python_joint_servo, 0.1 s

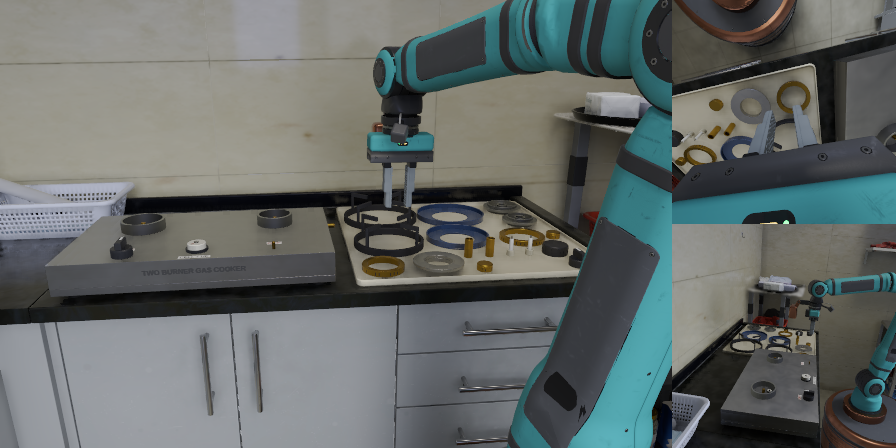R joints -14 -19 118 1 81 15, 449 101 153, 1 2 -100, 1 100 2, 26. Camera -461 302 402, 95 -9 -30, -10 -99 -2
arm.servo_j([-0.247, -0.333, 2.057, 0.014, 1.407, 0.254])
arm.gripper.move(0.026)

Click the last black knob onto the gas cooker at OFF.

arm.servo_j([-0.042, -0.353, 2.080, 0.003, 1.406, 0.050])
